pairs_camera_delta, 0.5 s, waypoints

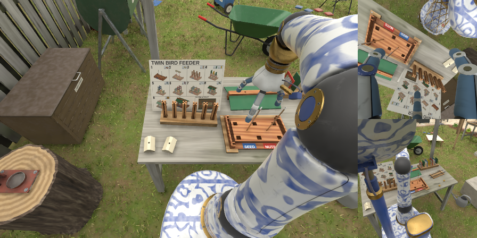R 270 -56 575, 0 59 81, -100 0 0, 142, tips 0 -81 146, 69 40 147, -69 40 147. Base. Head 0 54. Camera 1593, 0 -59 -81

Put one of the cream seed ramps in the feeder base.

position x=+0 y=+0 z=+0 grip=-45 thumb thumb_x=+0 thumb_y=+62 thumb_z=+1 index index_x=-6 index_y=-3 index_z=+0 middle middle_x=+6 middle_y=-3 middle_z=+0 | base forward=+0 left=+0 turn_left=+0.0 | head pan=+0.1 tilt=+0.0
